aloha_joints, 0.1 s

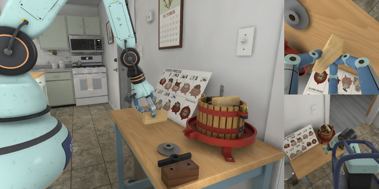R joints -10 27 133 29 -4 -110, 430 74 112, 33 4 -94, -2 100 3, 21, tips 0 -30 146, 8 10 141, -8 10 142. Torso joints 320. Base. Camera 149 -559 351, 35 91 -22, 93 -37 -2
[-0.180, 0.471, 2.319, 0.505, -0.067, -1.922, 0.15, 0.000, -0.030, 0.146, 0.008, 0.010, 0.141, -0.008, 0.010, 0.142, 0.320, 0.000, 0.000, 0.000]

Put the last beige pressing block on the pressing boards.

[-0.137, 0.383, 2.313, 0.516, 0.017, -1.973, 0.04, 0.000, -0.005, 0.135, 0.011, -0.007, 0.138, -0.012, -0.007, 0.138, 0.320, 0.000, 0.000, 0.000]
